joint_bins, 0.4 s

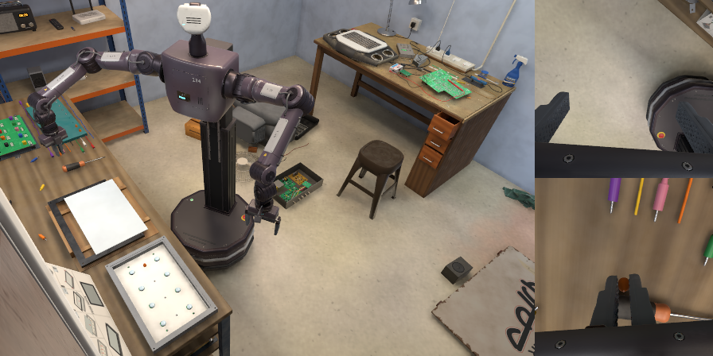R joints 31 83 -53 68 -67 2 -1, 355 -625 833, 0 0 -100, -97 26 0, 11. L joints -49 121 13 95 -48 16 119, 439 454 898, 0 0 -100, 0 -100 0, 110. Torso joints 765. Base. Camera 1343 723 2069, -69 -20 -69, -35 94 7

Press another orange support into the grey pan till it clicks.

127 129 128 129 129 129 128 0 130 127 127 130 127 127 128 255 128 165 204 177
